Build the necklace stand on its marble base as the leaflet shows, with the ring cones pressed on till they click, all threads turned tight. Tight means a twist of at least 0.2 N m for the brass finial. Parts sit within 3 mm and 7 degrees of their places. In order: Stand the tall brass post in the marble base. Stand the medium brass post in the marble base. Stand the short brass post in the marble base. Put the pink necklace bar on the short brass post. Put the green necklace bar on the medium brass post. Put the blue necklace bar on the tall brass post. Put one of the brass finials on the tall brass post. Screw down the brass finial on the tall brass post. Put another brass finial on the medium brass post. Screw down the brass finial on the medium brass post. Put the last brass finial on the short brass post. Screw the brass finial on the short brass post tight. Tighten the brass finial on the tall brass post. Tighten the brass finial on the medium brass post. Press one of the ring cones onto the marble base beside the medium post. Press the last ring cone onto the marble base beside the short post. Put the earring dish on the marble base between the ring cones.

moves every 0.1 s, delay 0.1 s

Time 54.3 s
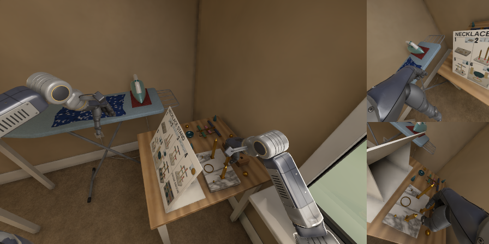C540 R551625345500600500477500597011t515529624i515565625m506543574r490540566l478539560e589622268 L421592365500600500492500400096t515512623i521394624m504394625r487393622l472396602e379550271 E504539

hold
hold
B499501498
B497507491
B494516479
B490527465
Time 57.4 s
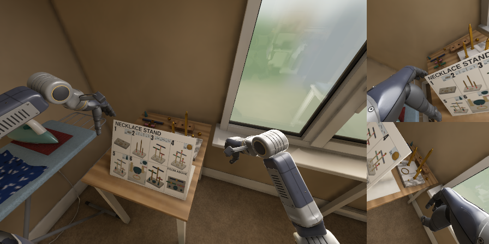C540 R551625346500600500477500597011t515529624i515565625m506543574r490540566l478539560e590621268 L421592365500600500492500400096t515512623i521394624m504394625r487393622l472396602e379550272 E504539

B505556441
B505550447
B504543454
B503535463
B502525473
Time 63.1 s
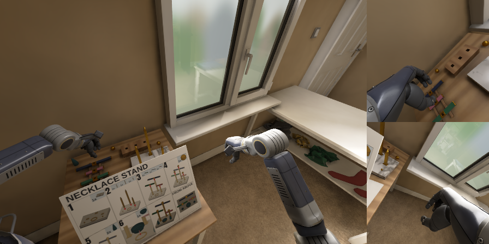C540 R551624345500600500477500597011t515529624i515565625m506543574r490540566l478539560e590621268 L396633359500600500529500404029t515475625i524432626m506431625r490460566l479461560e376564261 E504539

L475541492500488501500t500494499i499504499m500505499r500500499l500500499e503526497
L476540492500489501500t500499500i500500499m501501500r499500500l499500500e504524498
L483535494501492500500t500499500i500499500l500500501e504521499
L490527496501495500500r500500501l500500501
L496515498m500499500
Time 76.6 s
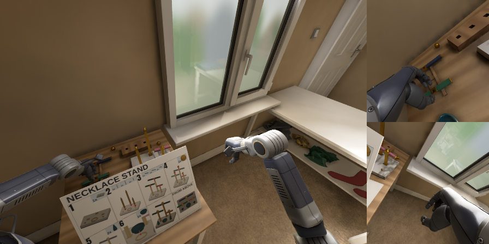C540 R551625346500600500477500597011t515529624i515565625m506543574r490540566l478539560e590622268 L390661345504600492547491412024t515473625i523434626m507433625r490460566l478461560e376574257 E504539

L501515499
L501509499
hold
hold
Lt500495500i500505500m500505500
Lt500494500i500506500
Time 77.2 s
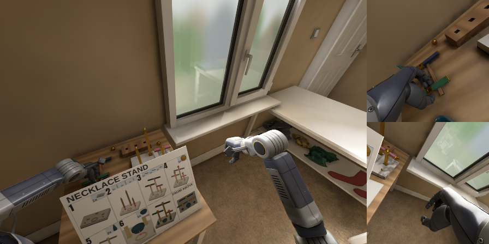C540 R551625346500600500477500597011t515529624i515565625m506543574r490540566l478539560e590622268 L390666345504600492547491412024t515473625i523434626m507433625r490460566l478461560e377579258 E504539

Li500506500m500506500
Lt500495500i500507500m500506500
Lt500500499i500502500m500506500
Lt501494498i500503498m499502498l500500499
Lt502485495i499506497m499504497r500500498l501499498
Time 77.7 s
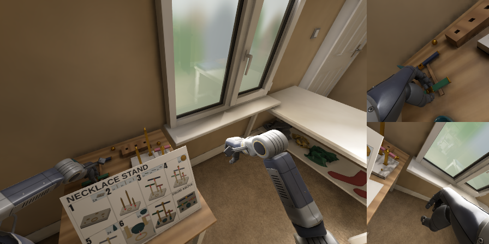C540 R551625346500600500477500597011t515529624i515565625m506543574r490540566l478539560e590622268 L390666345504600492547491412013t515468625i524441626m507440626r490460566l478461560e377578258 E504539

Lt502478493i498509497m499507496r500500497l501500497
Lt502479493i498510497m500508496r500500497l501499497
Li498511496m500509496r500500497
Lt502481493r500500497l501500498
Lr500500497l500500498
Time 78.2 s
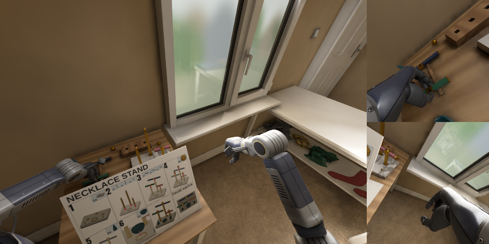C540 R551625346500600500477500597011t515529624i515565625m506543574r490540566l478539560e590622268 L390666345504600492547491412011t515466624i524441626m507440625r490460562l479460556e377578258 E504539

Lr500500497l500500498
L501497499
L501488499r500499497l500499498
L502477499e497484501
L506465501500501500500e496475502
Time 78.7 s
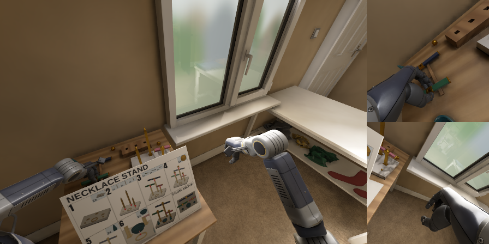C540 R551625345500600500477500597011t515529624i515565625m506543574r490540566l478539560e590622268 L390664345504600492547491412011t514466624i524441626m507440625r490459558l479460553e377577257 E504539

L513457504t503481493r500499499l500499499e497474504
L521456506500501500500e499477508
L527457507500501500500e501478513
Re501499500 L529458508500502500500r499499499e502478515
L530459509e504479518
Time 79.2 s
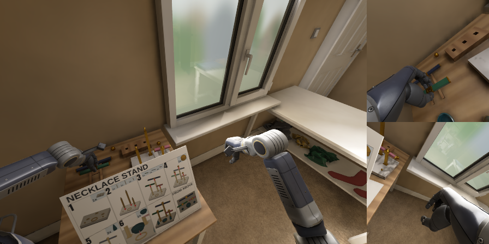C540 R551625346500600500477500597011t515529624i515565625m506543574r490540566l478539560e590621268 L398643347504600492546491412011t515466624i524441626m507440625r490458557l478458551e375564260 E504539

L531461509500502500500e505480519
L534462510e506481521
L537467511500501500500e510484528
L541474512500502500500e512487531
L545483513500502500500e516493537
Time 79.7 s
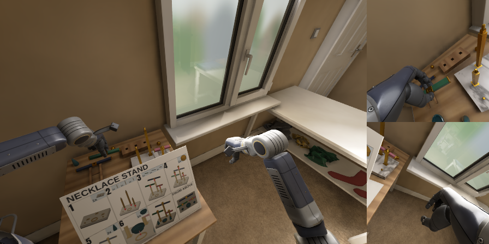C540 R551625346500600500477500597011t515529624i515565625m506543574r490540566l478539560e590621268 L416623353504600492544492410011t515466624i524441626m507440625r489457556l478458551e379554270 E504539

L547490514500502500500e519495539
L546496514
L543500513500501500500
L531505509
L517509504500501500500
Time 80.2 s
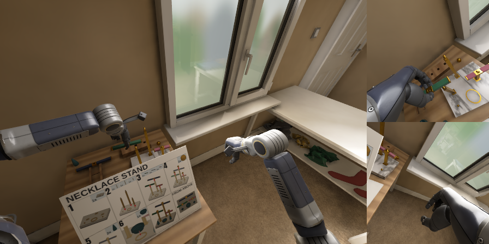C540 R551625345500600500477500597011t515529624i515565625m506543574r490540566l478539560e590621268 L440618361503600492541491409011t515466624i524441626m507440625r489457556l478458551e389552290 E504539

L506507501
L502503500
L501501499
hold
hold
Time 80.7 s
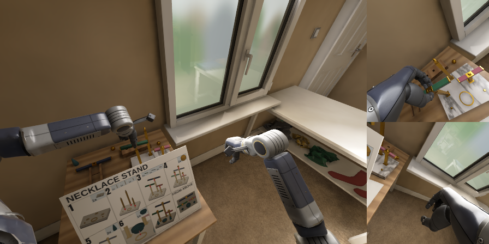C540 R551625345500600500477500597011t515529624i515565625m506543574r490540566l478539560e590621268 L445621362503600492540491409011t515466624i524441626m507440625r489457556l478458551e392554294 E504539

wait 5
L499500499
hold
hold
hold
L500501500500498500500
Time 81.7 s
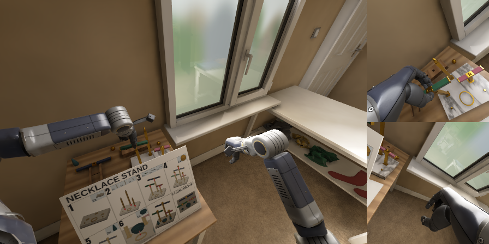C540 R551625345500600500477500597011t515529624i515565625m506543574r490540566l478539560e590621268 L444621362503600492540491409011t515466624i524441626m507440625r489457556l478458551e391554294 E504539

L500503501500496500500
L501504501e504500505
L501504500
L500505499
L500506498
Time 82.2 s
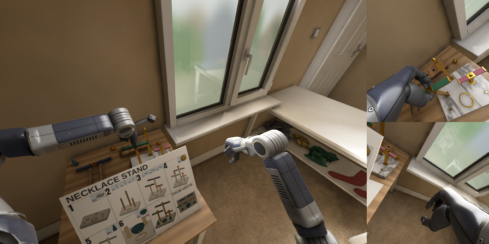C540 R551625345500600500477500597011t515529624i515565625m506543574r490540566l478539560e590621268 L444624363503600492543491410011t515466624i524441626m507440625r489457556l478458551e392555295 E504539

L500506499
L500507499
L500508499
L501507499
L501504499
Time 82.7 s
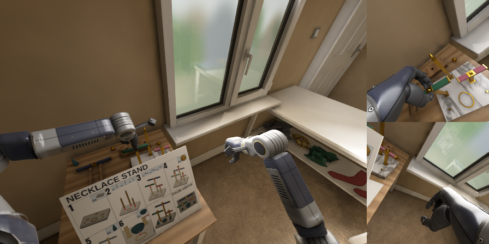C540 R551625345500600500477500597011t515529624i515565625m506543574r490540566l478539560e590621268 L444628363503600492543491410011t515466624i524441626m507440625r489457556l478458551e392557295 E504539

hold
hold
Lt502486495i499508497m499507496
Lt501495499i499503499m500503499
Lt500501500i500499500m500499500
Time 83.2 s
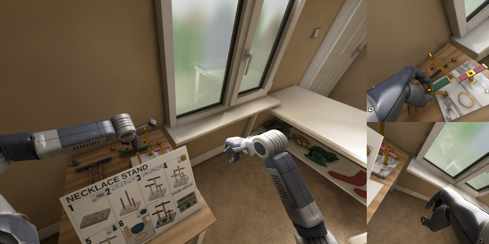C540 R551625345500600500477500597011t515529624i515565625m506543574r490540566l478539560e590621268 L444629363503600492543491410011t515467624i524441625m507440625r489457556l478458551e392558296 E504539

L500499499t500502500i500498500m500498500
Lt500502500i500497500m500496500
Lt500503500i500496500m500496500
Lt500504500i500495500m500496500r500500503l500501502
Lt500503500r500501504l501503503
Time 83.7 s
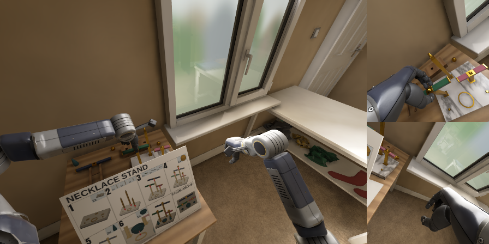C540 R551625345500600500477500597011t515529624i515565625m506543574r490540566l478539560e590621268 L444629363503600492543491410020t514471624i524436626m507435625r489458556l478458551e392558296 E504539

Lr500502507l500501504
Lr500500504l500500502
Lr500500503l501500502
Lr500500502l501500502
Lr500500502
Lr500500502l500500502
